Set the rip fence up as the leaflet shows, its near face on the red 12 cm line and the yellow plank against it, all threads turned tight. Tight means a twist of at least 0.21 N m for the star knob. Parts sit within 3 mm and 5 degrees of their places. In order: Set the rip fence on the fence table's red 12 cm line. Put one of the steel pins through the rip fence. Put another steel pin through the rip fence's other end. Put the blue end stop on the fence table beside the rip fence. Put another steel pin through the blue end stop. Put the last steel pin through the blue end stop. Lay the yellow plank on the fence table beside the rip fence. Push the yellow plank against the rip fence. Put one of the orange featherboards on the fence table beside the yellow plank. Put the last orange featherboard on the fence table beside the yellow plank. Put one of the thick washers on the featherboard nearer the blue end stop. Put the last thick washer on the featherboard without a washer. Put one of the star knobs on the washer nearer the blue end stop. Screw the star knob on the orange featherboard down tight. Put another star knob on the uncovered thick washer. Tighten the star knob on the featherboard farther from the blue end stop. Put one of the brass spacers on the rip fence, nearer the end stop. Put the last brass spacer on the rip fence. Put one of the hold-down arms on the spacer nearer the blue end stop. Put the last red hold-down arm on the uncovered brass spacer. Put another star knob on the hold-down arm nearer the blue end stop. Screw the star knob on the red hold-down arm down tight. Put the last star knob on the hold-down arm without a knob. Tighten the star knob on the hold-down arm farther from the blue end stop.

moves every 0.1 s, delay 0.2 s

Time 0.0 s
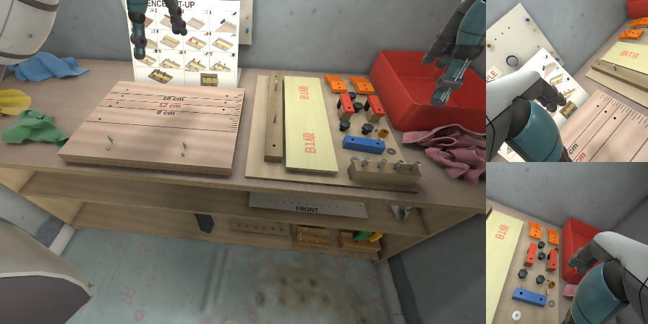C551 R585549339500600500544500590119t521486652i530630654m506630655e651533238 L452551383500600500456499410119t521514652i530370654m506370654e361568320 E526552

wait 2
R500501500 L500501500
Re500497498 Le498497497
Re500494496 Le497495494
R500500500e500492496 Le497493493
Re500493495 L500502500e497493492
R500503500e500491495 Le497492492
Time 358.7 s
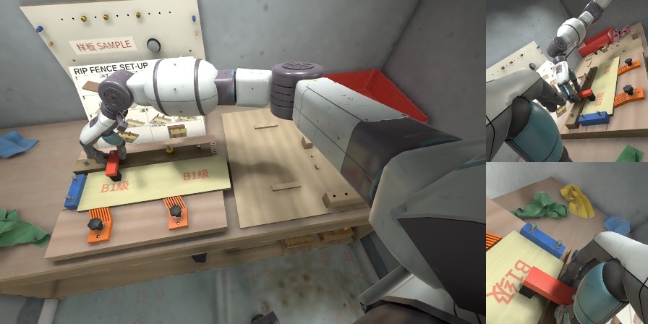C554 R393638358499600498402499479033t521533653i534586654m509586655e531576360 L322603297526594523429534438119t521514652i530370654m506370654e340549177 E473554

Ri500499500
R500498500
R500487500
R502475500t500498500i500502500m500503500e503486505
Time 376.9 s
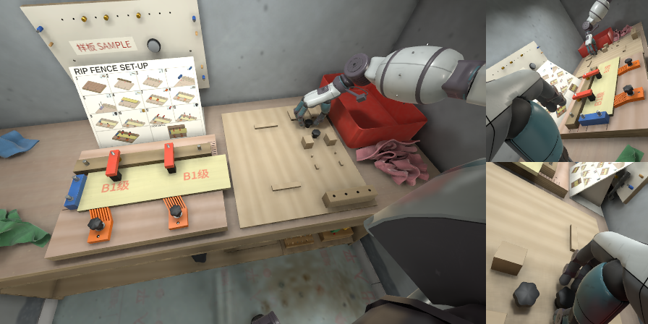C554 R569653416500600500401500511034t522531653i533585655m509585654e642555325 L322603297526594523430534438119t521514652i530370654m506370654e340549177 E473554

Rt500506498i500498499m500499499
Rt501512497i499496498m500496498
Rt501512497i499494498m500495498
Rt501511497i499493498m500493498
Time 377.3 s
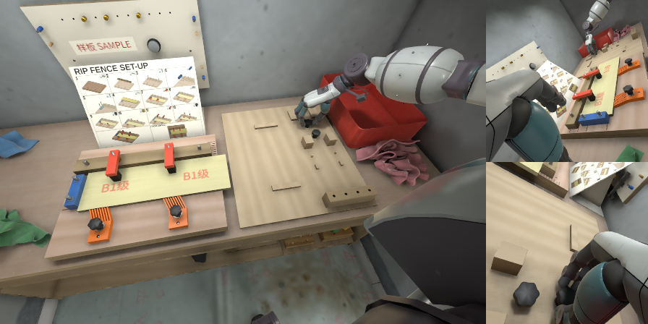C554 R569653416500600500401500511026t522536653i534581654m509582654e642555325 L322603297526594523429534438119t521514652i530370654m506370654e340549177 E473554

Rt501511497
hold
hold
R500488500
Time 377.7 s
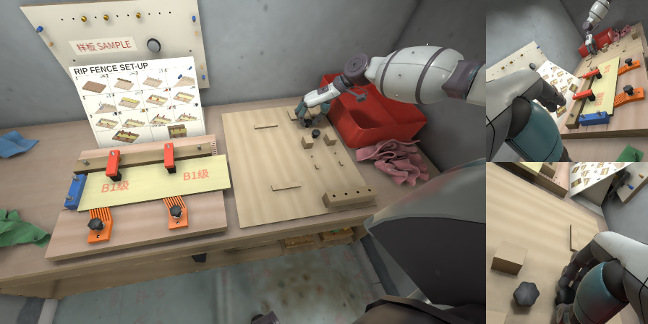C554 R569653416500600500401500511024t522536652i534580654m509581654e642555325 L322603297526594523429534438119t521514652i530370654m506370654e340549177 E473554

R498476500
R492472498500499500500
R482476494500497500500
R463478488500495500500
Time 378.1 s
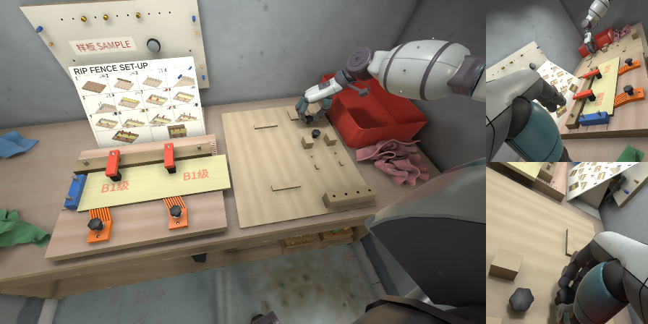C554 R568647416500600500401500511024t522536653i534580654m509581654e643553324 L322603297526594523429534438119t521514652i530370654m506370654e340549177 E473554

R447479484499494500500e491498511
R437482481499493500500
R435484480500492500500
R435487479500492500500
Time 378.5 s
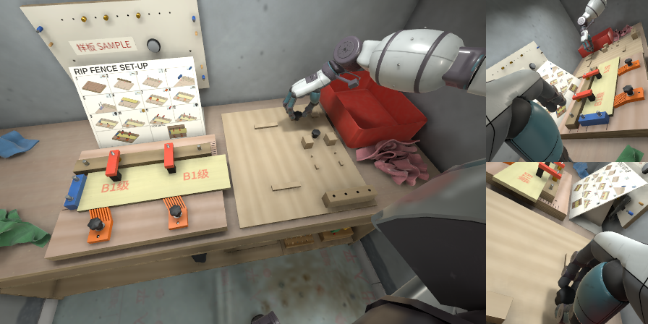C554 R550637410500600500400500503024t522536653i534580654m509581654e641552326 L322603297526594523429534438119t521514652i530370654m506370654e340549177 E473554

R435487480500492500500e477506522
R434489480500492501500
R434490480500492501500
R434490479500493500500
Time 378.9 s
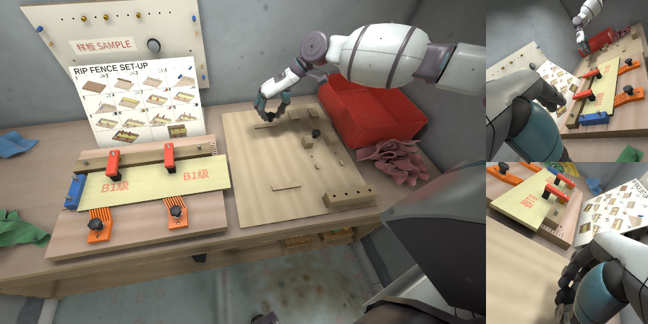C554 R526632402500600500400500493024t522536653i534580654m509581654e633554334 L322603297526594523429534438119t521514652i530370654m506370654e340549177 E473554

R434491479499493500500e462507526
R434492479499492501500e458506526
R434491480500492501500e456506525
R434493479500492501500e453507524
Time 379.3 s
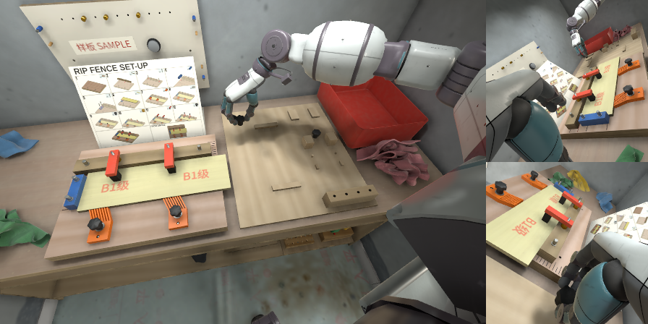C554 R494628392500600500402500480024t522536653i534580654m509581654e618558346 L322603297526594523429534438119t521514652i530370654m506370654e340549177 E473554

R434493479500492500500e449507523
R434493479500492500500e446506521
R434494479501492501500e444505518
R434495479500492501500e442505516
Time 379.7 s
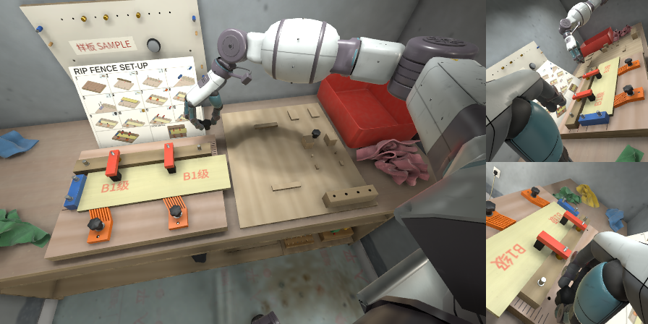C554 R465624383500600500405500468024t522536653i534580654m509581654e597561356 L322603297526594522429534438119t521514652i530370654m506370654e340549177 E473554

R434494479500493501500e439504513
R434496479500493500500e437504510
R434496479501492501500e436502506
R434499479501492501500e434502502
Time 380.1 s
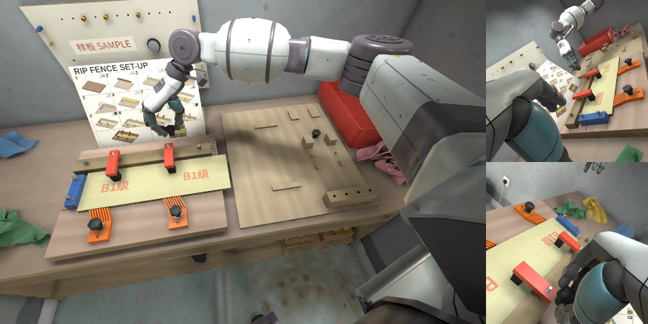C554 R437622374500600499409500458024t522536653i534580654m509581654e571563363 L322603297526594522429534438119t521514652i530370654m506370654e340549176 E473554

R435499479501493501500e433502498
R438500480500493501500e436502494
R445504482500494501500e442503492
R459507487501495500500
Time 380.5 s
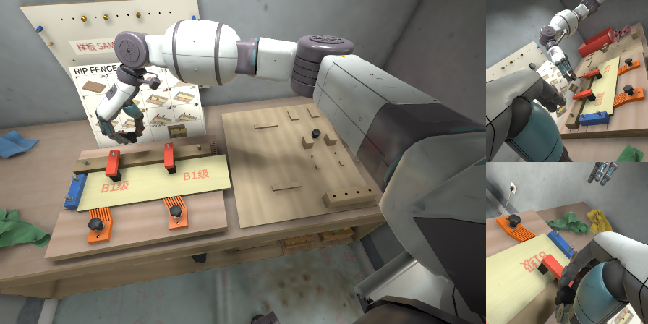C554 R408621365500600500415500447024t522536653i534580654m509581654e543564364 L322603297526594522429534438119t521514652i530370654m506370654e340549177 E473554

R474509492501497500500
R489508497
R498506500
R501503501500500501500
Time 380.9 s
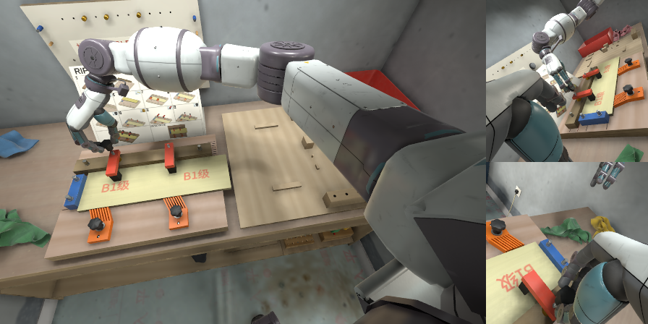C554 R393624360500600500419500442024t522536653i534580654m509581654e523565361 L322603297526594523430534438119t521514652i530370654m506370654e341549177 E473554

hold
hold
hold
hold
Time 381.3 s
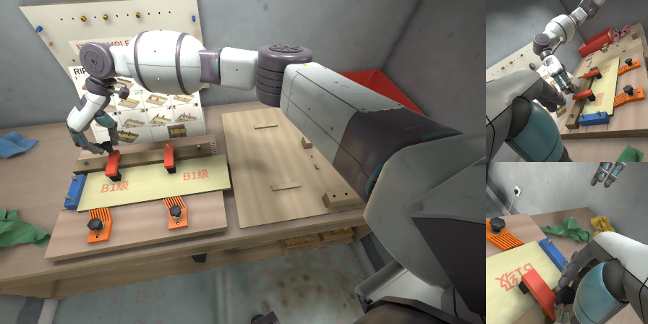C554 R392626360500600500419499442024t522536653i534580654m509581654e522567360 L322603297526594523429534438119t521514652i530370654m506370654e340549176 E473554

R501501500
R501503500500500501500
R501504500
R500504500
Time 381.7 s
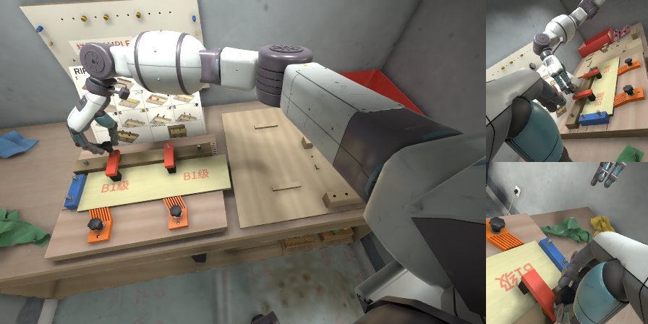C554 R392626360499600500419499442024t522536653i534580654m509581654e522567360 L322603297526594523429534438119t521514652i530370654m506370654e340549177 E473554

R500505500
R500506500
R500505500
R500504500
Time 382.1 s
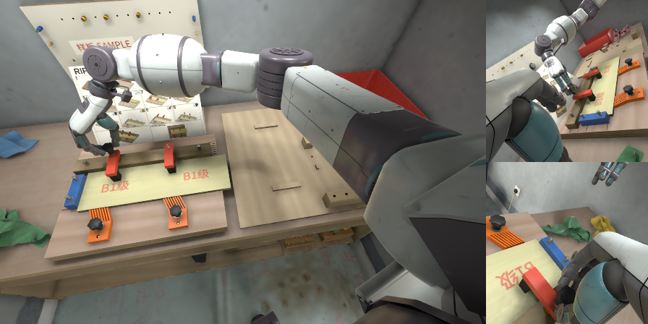C554 R392628360499600500419499442024t522536653i534580654m509581654e522568360 L322603297526594523429534438119t521514652i530370654m506370654e340549177 E473554

R500504500
hold
hold
R500501499501514500500t502515496i499492498m499492497
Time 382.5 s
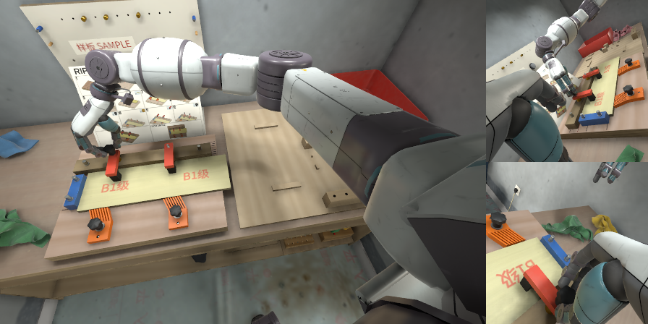C554 R392630360499600500419499442024t522536653i534580654m509581654e522569360 L322603297526594523429534438119t521514652i530370654m506370654e340549176 E473554

R500501499501527499500t504527491i498486496m499486494e521489508
R501501499500533499500t505535487i498483495m499484493
R501501499500533500500e518495505
R500502499500534500500t505535487i497483495m499483493e515514499
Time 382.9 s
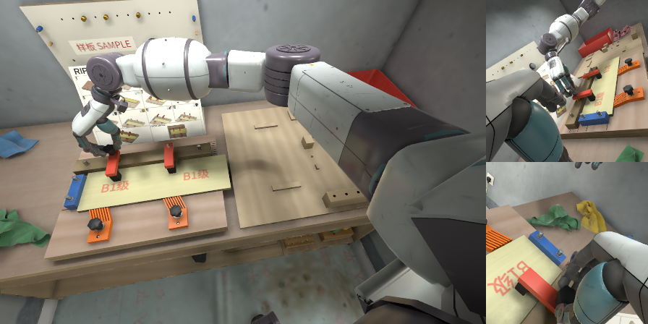C554 R392630360500600501407500464022t521537652i534579654m508579653e526567361 L322603297526594523430534438119t521514652i530370654m506370654e340549177 E473554

R500502499500534500500t505534487e510531493
R500502499500536500500t505532488i497484495m500484494e504544487
R500502499501541500500t504530489i497485495m500485494e495557478
R501503499501546500500t504528490i498486495m500486494e484559473
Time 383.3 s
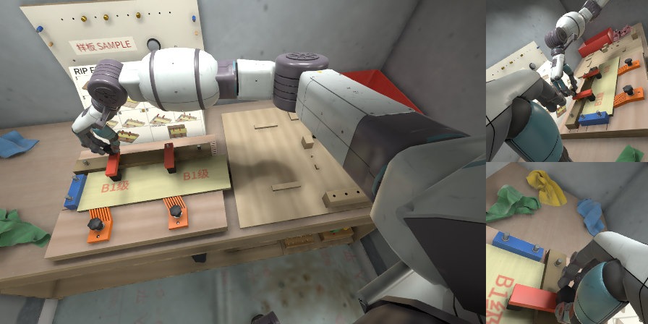C554 R392630360501600500401501514021t521538653i534579654m508579654e532571361 L322603297526594523430534438119t521514652i530370654m506370654e340549177 E473554

R501503499501550499500t504527491i498486496
R500503499501553499500t503522493i498488497m500489496
R500503499501555499500t501509498i498495499m500495499
R500503499501553498500t499500500i499500500m500500501
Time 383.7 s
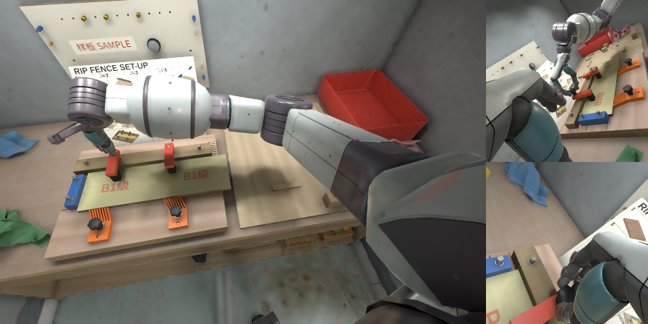C554 R392629359500600499426501567021t522538652i535580654m508580654e526592352 L322603297526594522429534438119t521514652i530370654m506370654e340549177 E473554

R500502500501519498500t499500500i499500500m500501500e480502491
R501502500501476498500t500500499i500501500
R504501502501451499500t500500499m500501499e543487522
R504500501500444500500t500499500i500502500m500502500e545484522
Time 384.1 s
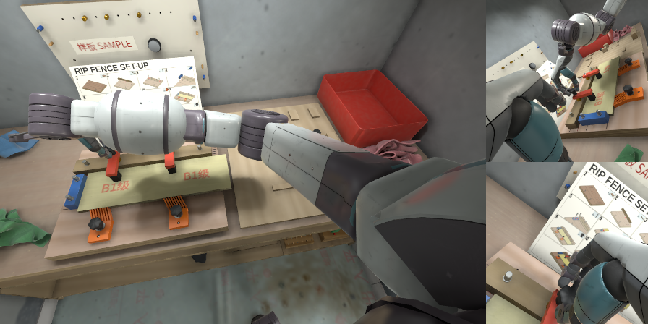C553 R392629359500600499477501597025t521536653i534581655m508581654e512597345 L322603297526594523430534438119t521514652i530370654m506370654e341549177 E473554

R502499501499447501500t500494500i500505499m500505500e538478521
R500499500499453501500i499504499m501504500
R499499501499457501500t500496500i499503499m501502500e516481512
R499499501498459501500i500501500
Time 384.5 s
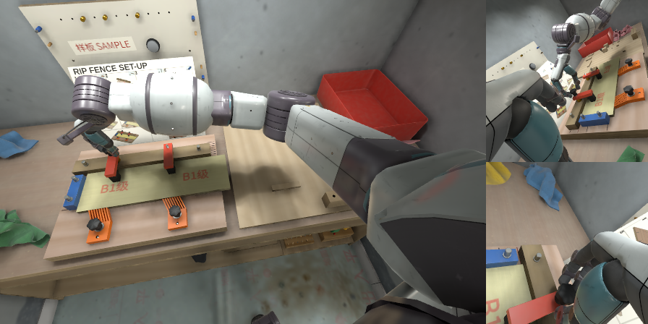C554 R392630359502600501417501555031t521534653i534585655m508584654e527590353 L322603297526594523429534438119t521514652i530370654m506370654e340549176 E473554

R501499502498461501500t500500501i500499501
R501500501498462501500t500501501i500500501m500499501
R500500501499462500500t500505500i500496500m500495500
R498499501499461500500t500505500i500494500
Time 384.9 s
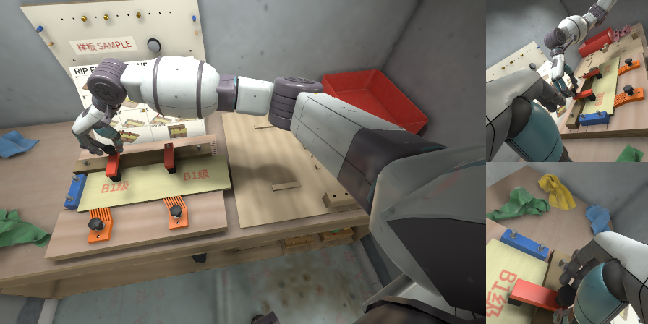C554 R393630359501600501400501491037t521530653i534587655m509586654e531583357 L322603297526594523429534438119t521514652i530370654m506370654e340549177 E473554

R498499500499460500500t500505500i500494500m501500500
R499500499499457500500t500504500i500501500m500501500
R500500500499459500500t500504500i500502500m500502500
R500500500499488499500t500503499i500496499m500497499e486493498
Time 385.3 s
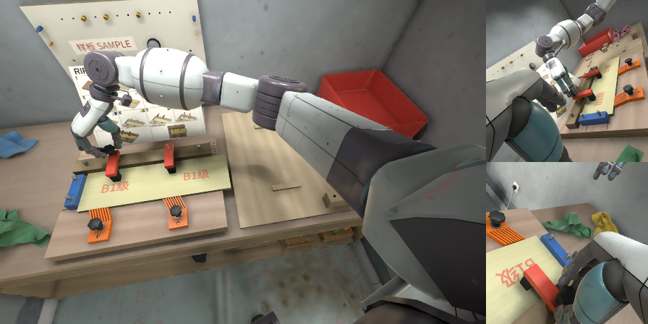C554 R392630360500600501417500444028t522535653i534583655m509583654e521581355 L322603297526594522429534438119t521514652i530370654m506370654e340549176 E473554

R500501500500524499500t501517495i499487497m499490497
R502501501501542499500t503532488i498482495m499484494
R502500500500543500500t504536486i497482494m499484494
R501500499500541501500i497481494e531513502
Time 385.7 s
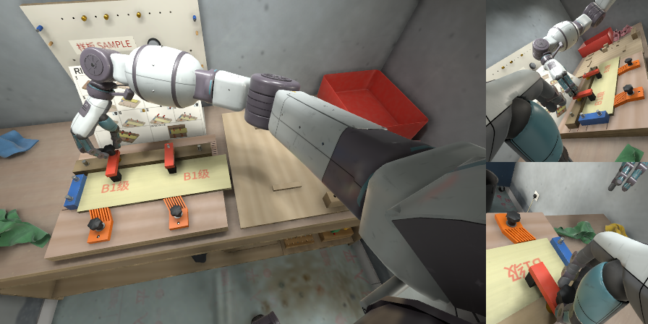C554 R393630360501600500423501437022t521538653i534580654m509581654e517580354 L322603297526594523430534438119t521514652i530370654m506370654e341549176 E473554

R500500499500540501500e523524494
R500500499501540501500t506532487i497482494
R500500499501539500500t506530489i497484495m500486495
R500501500501540500500t506528490i497485495m500487495
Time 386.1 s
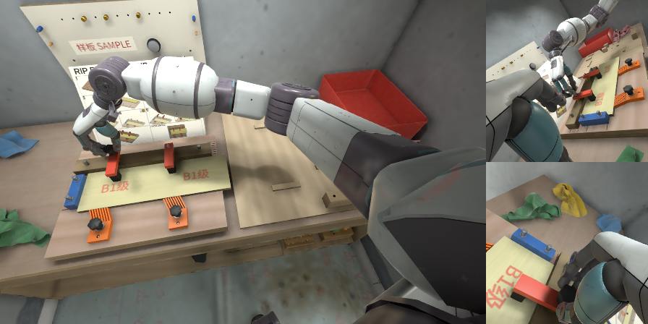C554 R393630360501600500400501492021t520539653i534579654m509580654e529586355 L322603297526594523430534438119t521514652i530370654m506370654e340549177 E473554

R500501500501543500500t505526491i497485496
R500501500501545500500t505524492i498487496m499489496
R500501500501550500500t504523492
R500501500501555499500t503515496i498491498m500493498
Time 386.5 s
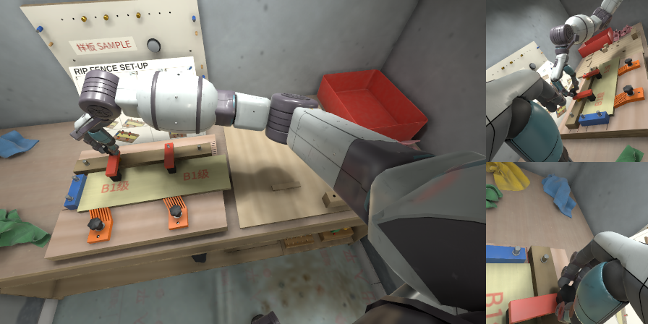C554 R392630359501600499413501550021t521539653i534580655m509581654e530592353 L322603297526594523429534438119t521514652i530370654m506370654e340549177 E473554

R499501500501557499500t500504499i499498499m500498499
R500501499502543499500t499500500i499500500m500501500e459507481
R500500500502502499500t499500500i500501500m500501500
R501500501501463499500t500499500i500501500m500501500e532490518
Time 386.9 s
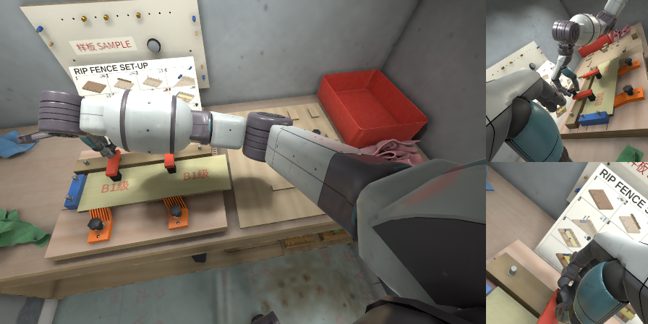C554 R392630359500600498465502594023t522537653i534580655m509581654e515599344 L322603297526594523429534438119t521514652i530370654m506370654e340549177 E473554

R504499502500447500500i500501500
R503498502500445501500t500497499i500504500m500504500e542483521
R501499501499450501500t500494500i499505500m500505500e533476521
R499499501499455501500
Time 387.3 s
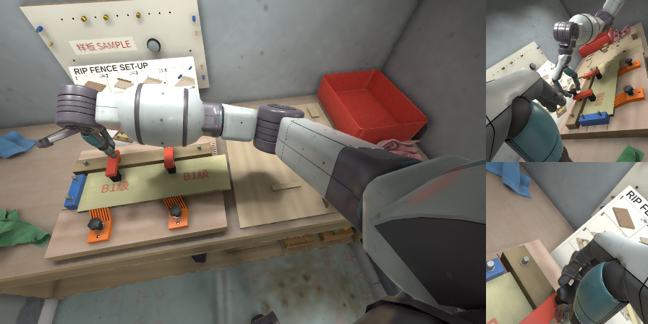C554 R392630359502600500438501578027t521536653i534583655m509583654e522596348 L322603297526594523430534438119t521514652i530370654m506370654e340549177 E473554

R499499501499458502500m500501500
R500499501498459502500i500499499m500499500
R501498502498461501500t500501500m500500501
R500499501499461501500t500505500i500495500m500497500e487484504
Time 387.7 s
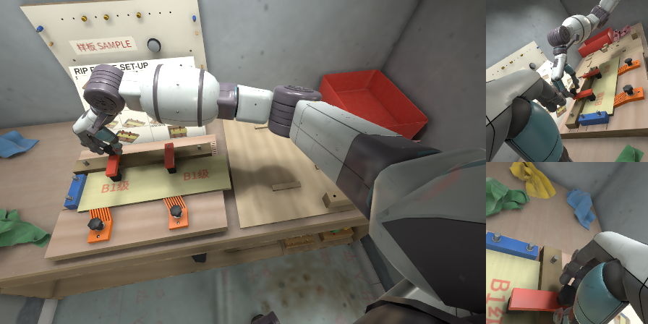C554 R393630359502600502402501520037t521530653i533588655m509587654e531588355 L322603297526594523430534438119t521514652i530370654m506370654e340549177 E473554

R499500501499461500500i500492500m500494500
R498499502499462500500t500504500i500491500
R498500500499459500500t500503500i500501500m501500500
R499499500499456500500t500503500m500502500
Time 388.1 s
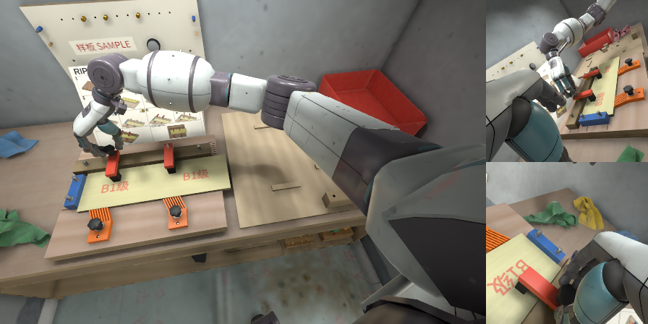C554 R393630360500600502407501463030t521534653i534584655m509584655e526582356 L322603297526594523429534438119t521514652i530370654m506370654e340549177 E473554

R500499500499471500500t500503499i500496499m500497499e468488494
R500501500500507499500t502517495i499487497m499489497
R501501500501535498500t503531489i498482495m499484494
R502501500500543500500t504535486i497482494m499483493
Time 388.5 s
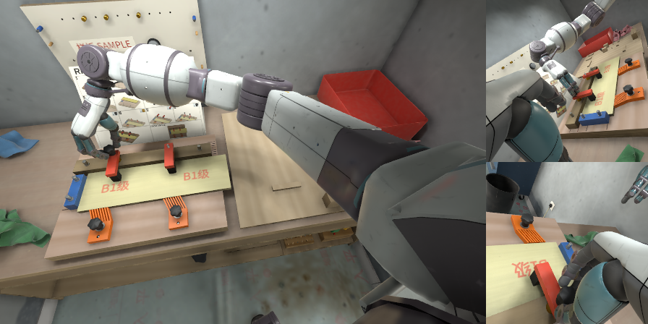C554 R392630360499600500440499420027t521535653i534583655m509583654e512579353 L322603297526594523429534438119t521514652i530370654m506370654e340549177 E473554

R502501500500542501500
R501501500500541501500i497482494e529515501
R501501500500540500500t504533487
R500501500501539500500t503531488i497483495e513513497
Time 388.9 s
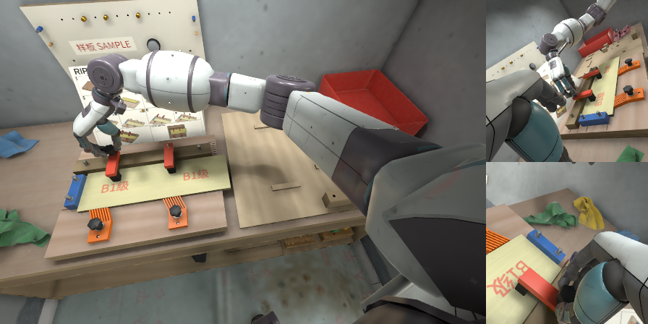C554 R392630360501600500405501470021t522538652i534579654m508580654e526582356 L322603297526594523429534438119t521514652i530370654m506370654e340549177 E473554

R501501500501540500500t503529489i497484495m500485494
R501501500501542500500t503528490i498485495m500486495
R500502500501543500500t502525491m500487495
R500502500501547500500t502524492i498486496m499488496
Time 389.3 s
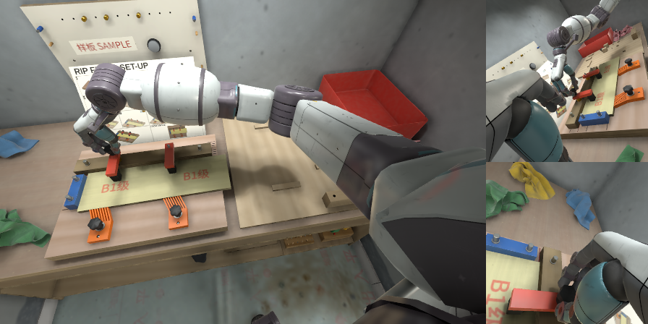C554 R393630360501600499402501521021t522538652i534579654m509580654e532587355 L322603297526594523430534438119t521514652i530370654m506370654e340549177 E473554

R500502500501553499500t502522493i498488497m499489496e466514484
R499502500502556499500t501510498i499495499m500495499
R499502500502555499500t499500500i500500499m501500500
R500501500501524499500i500501500m500501500e476503490
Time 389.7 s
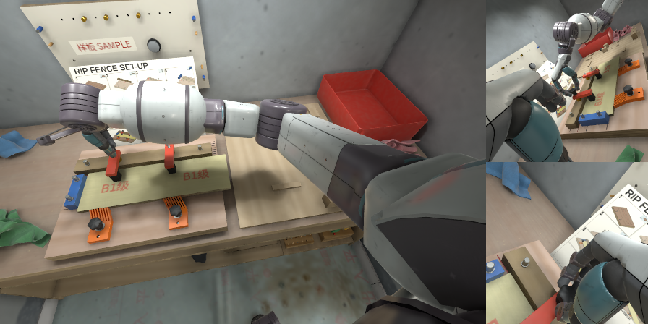C554 R392630359500600498447501585022t522538653i535579654m509580654e523594350 L322603297526594523429534438119t521514652i530370654m506370654e340549177 E473554

R501500500501480499500t500500499i500501500m500501500
R503500502501452499500i500501500m500501500e542487522
R503499502500444500500t500499500i500502500m500502500
R502498501500448501500t500494500i499505500m500506500e538479520
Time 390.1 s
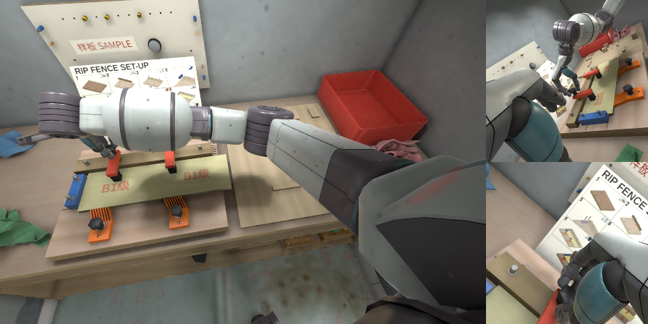C553 R393631359502600500455501589026t522536653i535581654m509582654e516596347 L322603297526594523430535438119t521514652i530370654m506370654e341549177 E473554

R500498500499454502500t499494500i499505500m500504500e528476518
R499498501498457502500m500502500
R499500501498460501500i499501500
R500499502499462501500t500500501i500499500
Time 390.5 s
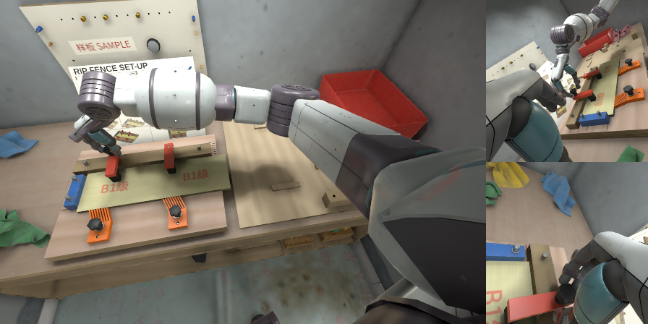C554 R393630359502600501410501543035t522531653i534587655m509587654e530587355 L322603297526594523429534438119t521514652i530370654m506370654e340549176 E473554

R500498501499462501500i500498500
R499499501498462501500
R498499500498462501500
R498500500499461500500t500503500i500498500m500498500
